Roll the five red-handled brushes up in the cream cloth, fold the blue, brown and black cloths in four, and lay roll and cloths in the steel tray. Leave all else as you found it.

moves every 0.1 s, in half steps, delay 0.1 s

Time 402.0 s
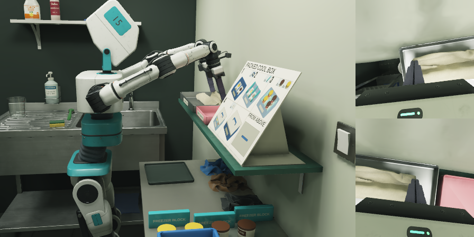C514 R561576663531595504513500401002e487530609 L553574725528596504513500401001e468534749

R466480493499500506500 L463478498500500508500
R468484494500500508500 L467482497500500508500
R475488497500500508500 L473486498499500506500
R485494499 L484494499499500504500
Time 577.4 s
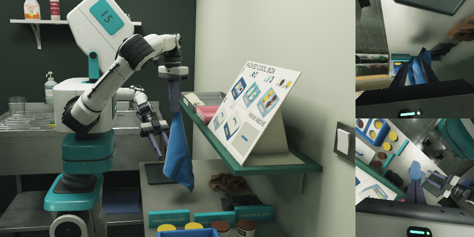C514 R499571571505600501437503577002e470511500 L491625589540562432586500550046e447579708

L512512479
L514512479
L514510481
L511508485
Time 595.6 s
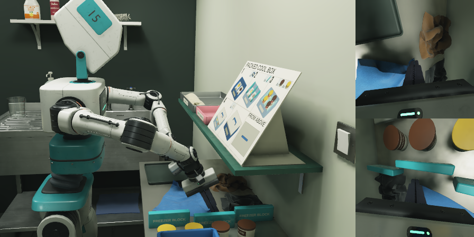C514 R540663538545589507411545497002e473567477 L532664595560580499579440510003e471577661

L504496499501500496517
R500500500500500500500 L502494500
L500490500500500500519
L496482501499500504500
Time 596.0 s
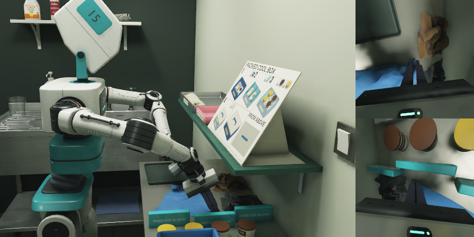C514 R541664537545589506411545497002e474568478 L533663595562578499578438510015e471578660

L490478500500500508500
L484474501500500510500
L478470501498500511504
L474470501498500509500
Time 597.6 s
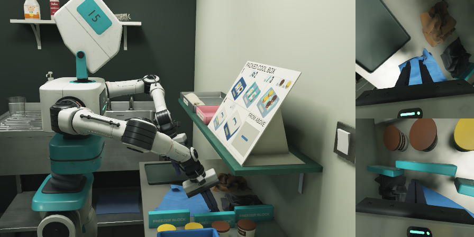C514 R541663537545589506411545497002e474568478 L509647599532595498587470461029e470558668

L477494505511526512500
L484496503511526514500
L490498502513524514500
R500500500 L496498501508516509500
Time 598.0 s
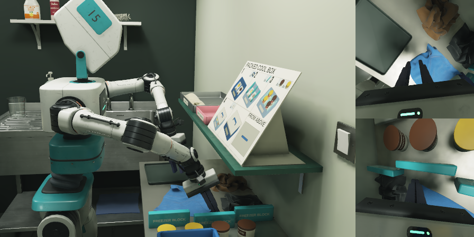C514 R541663537545589506411545497002e474568478 L504646600522598502579484441029e470556667

hold
hold
hold
hold
L493502485493494508503
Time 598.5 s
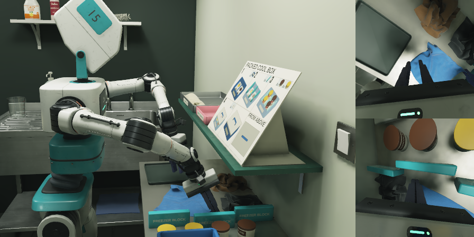C514 R541663537545589506411545497002e474567478 L504646600520598502577485438029e470556666

L488502470487488517500
L483502459486486521500
L480502453486486521504
L479504449486486519500
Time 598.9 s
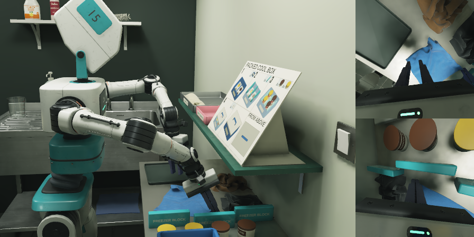C514 R541663537545589506411545497002e474567478 L502646594510599496583489445029e471558665

L478504445484486520500
L478504443484486520500
L476506444486486519500
L474508442484486513500
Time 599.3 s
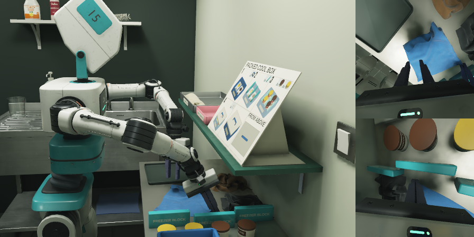C514 R541663537545589506411545497002e474567478 L496647581495599484590498456033e473565659

L471512439485486507500e503518485
L468518435485486505500e504516481
Re500496500 L465522432485486505500
L466524436485488505500
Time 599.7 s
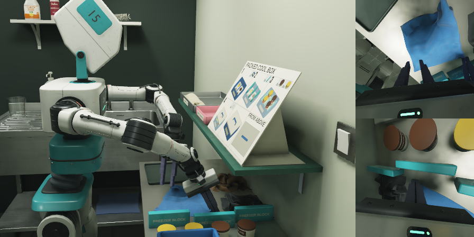C514 R541663538545589506411545497002e474568478 L491650569491596474594499465033e473568656

L469522441485488505500
L479520457485486505500
L486512470486486503500
L493506487492492502500
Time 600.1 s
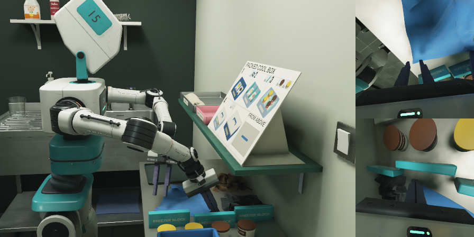C514 R541663537545589506411545497002e474567479 L485654557490592463597500475033e474574653

hold
hold
hold
hold
L499512488502500500500
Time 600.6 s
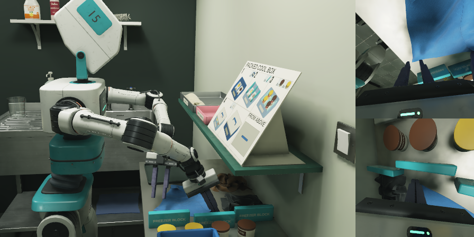C514 R541663537545589506411545497002e474567479 L484655555491591459598500478033e473575653

L499524478506500499500
L499530474508500498500
L500528480506500499500
L500526490
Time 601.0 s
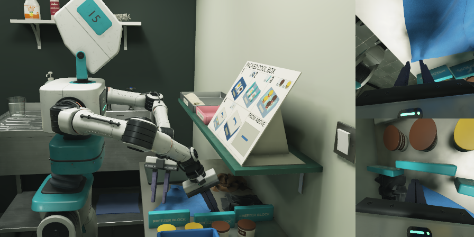C514 R541663537545589506411545497002e474567479 L484659551491592462598500478033e474577647

L502520498
L500518500
L500516500
L500512500
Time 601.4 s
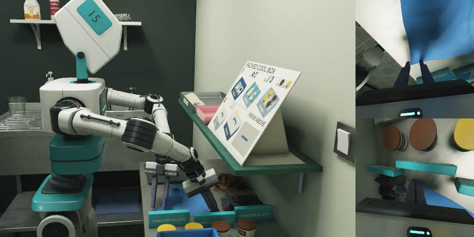C514 R541663537545589506411545497002e474567479 L484664550491593463598500478033e474579644

L500506500
hold
L500502500502500500497
hold
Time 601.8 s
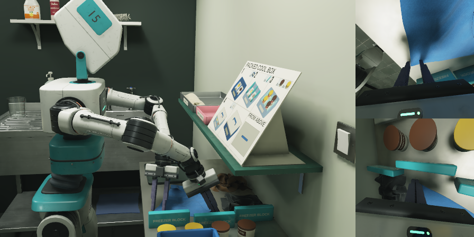C514 R541663537545589506411545497002e474567479 L484666550492593463598500478033e474580644

hold
hold
hold
hold
L500502500500500500496
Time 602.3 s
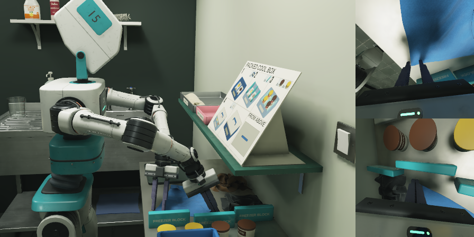C514 R541663537545589506411545497002e474567479 L484666550492593464598500478030e474580644

hold
L500502500500500500495
hold
L500502500500500500496
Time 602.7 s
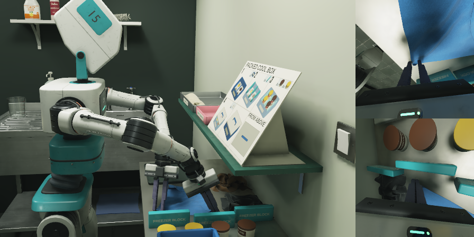C514 R541663537545589506411545497002e474567479 L484666549492593464598500478021e474580644

hold
L498502500500500500496
hold
L498502500500500502497
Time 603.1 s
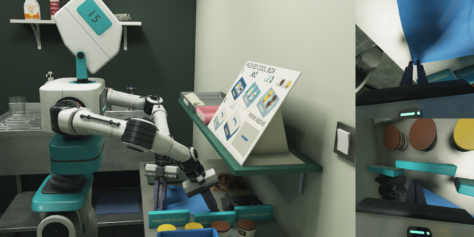C514 R541663537545589506411545497002e474567479 L484666549492593464598499478013e474580644

L498502500500500502496
L498502500
L498502500500500500497
hold
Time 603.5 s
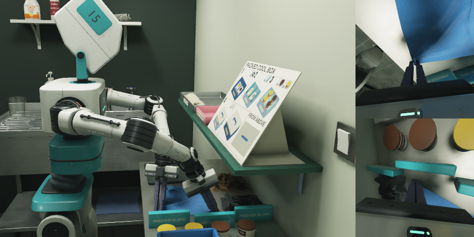C514 R541664538545589506411545497002e474567478 L484666549492593463598500478005e474580644

hold
hold
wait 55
R498492500502500500500 L497494505499504496500
R495484503506500501500 L494486511498506492500
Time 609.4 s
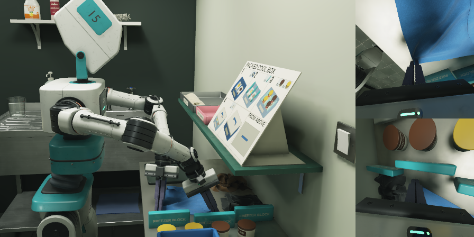C514 R540663538545589506411545497002e474567478 L484666550493593463598499478004e474580644

R491478506508500500500 L493478514498506492500
R489478506508500500500 L493474514498508492500
R487474507506498501500 L493470516498508490500
R485472507506498501500 L492468518498508490500
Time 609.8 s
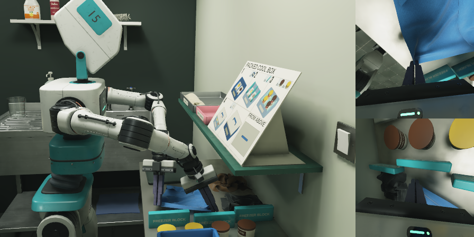C514 R538659539544589511410544499002e472565475 L483661553497593462596492473004e474576648

R483470506506500501500 L492466520498508490500
R480468502508500500500 L492464522498508490500
R475464499509502502500 L489460527503514487500
R469460496507506505500 L486456532509522486500
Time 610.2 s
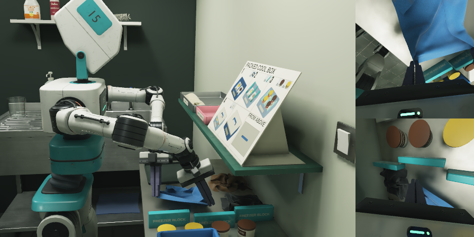C514 R533651539543589517410543502002e467562469 L480652558503592462592482465004e473568656

R460456494508508507500 L483452538511526485500
R454452493508508507500 L483450544511526483500
R447450493507508505500 L481446547511524483500
R447448493507508505500e460480467 L483444546513524483500
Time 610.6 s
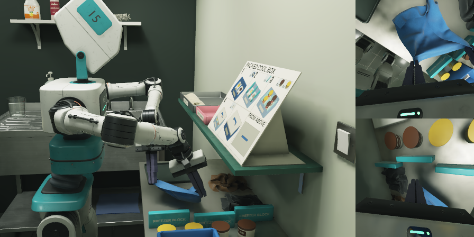C514 R524640538541589519409540510002e460559462 L477641567508594468581475447004e472558661

R450450494509506504500e462480473 L487446544513526483500
R454452493508508507500e464486475 L490450541511526485500
R458454494506516509500 L493452536511522492500
R463454498504524511500 L497452533510518498500
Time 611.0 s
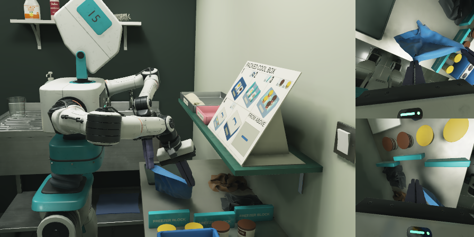C514 R514630536539590521408536517002e453556458 L474630575513595473568471432004e469549666

R463454500505526513500 L500454531511518502500
R463454500505526513500 L502454530511518502500
R465456499503526514500 L504456528510516500500
R465456501503526514500 L503456526508516500500
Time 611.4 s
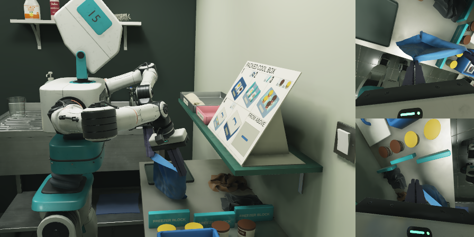C514 R505619536534593517411525538002e451552457 L474619583510597480557477421004e465542671

R468458503505526513500 L505458523508518500500
R470458502505526513500 L507458523510518500500e489476504
R474460501505526513500 L506460519510516500500e490476500
R476462503502526512500e502472510 L504462518508516500500e492480500
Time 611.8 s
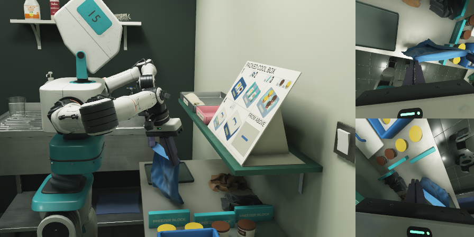C514 R499610536528595514418515556002e451548458 L475610588508599485546483413004e462538673

R476464503501528512500e507468515 L505464515508516500500
R478462503499530515500e510466518 L505464513508514500500
R478462503499530515500e510468520 L504462511508512500500
R478462505499530515500e513472522 L504460511508512500500
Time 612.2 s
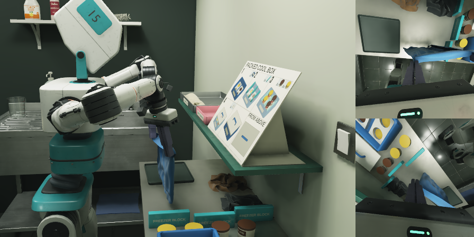C514 R494603537522597510430509570002e452543460 L476603590506599489537488408004e461535672

R480462504497530513500 L504462511509514502500
R482464504497530513500 L504466509508514500500
R484470503499530515500 L504470507508514500500
R486474503499530515500 L504474507508514500500
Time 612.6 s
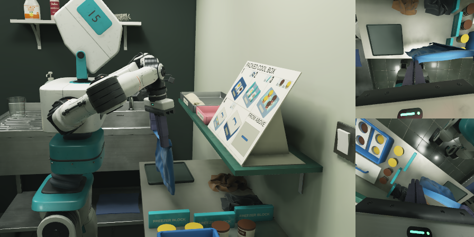C514 R490595538513599504447504585002e454536465 L477595593505600495527494404004e460532670

R490482502499532513500 L503482505508512500500
R494488501497530513500 L503488504508512500500
R498496500498518509500
hold
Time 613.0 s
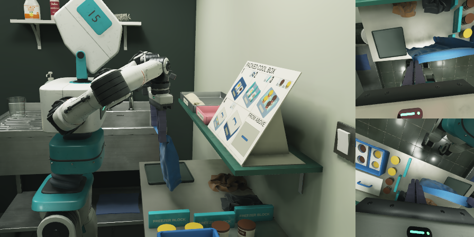C514 R488591538503600500467501594002e457533469 L478591594504600500518500402004e461530667

L500500500
hold
R500500500
hold
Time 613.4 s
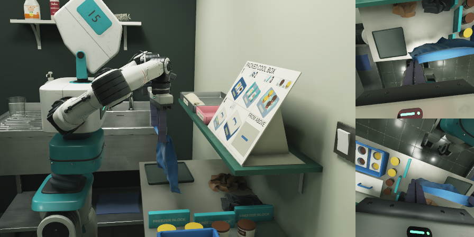C514 R488591538503600500467501594002e457533469 L478591594504600500518500402004e461530667

hold
hold
hold
hold
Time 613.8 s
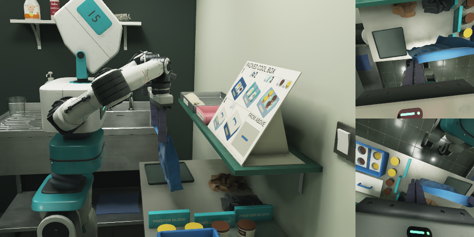C514 R488591538503600500467501594002e457533469 L478591594504600500518499402004e461530667

hold
hold
hold
hold
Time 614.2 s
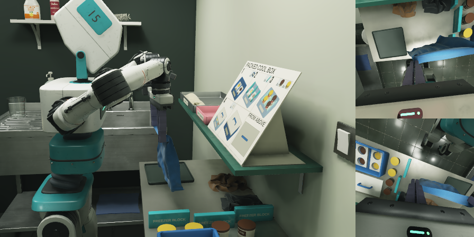C514 R488591538503600500467501594002e457533469 L478591594504600500518499402004e461530667

hold
hold
hold
hold
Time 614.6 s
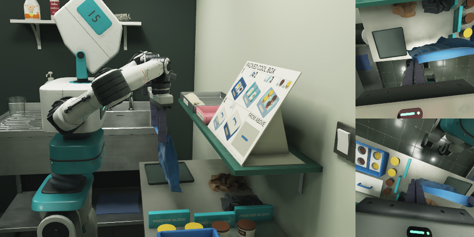C514 R488591538503600500467501594002e457533469 L478591594504600500518499402004e461530667

hold
hold
hold
hold
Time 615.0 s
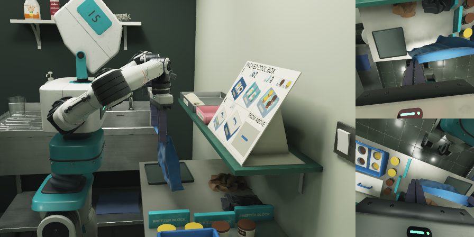C514 R488591538503600500467501594002e457533469 L478591594504600500518499402004e461530667

hold
hold
hold
hold
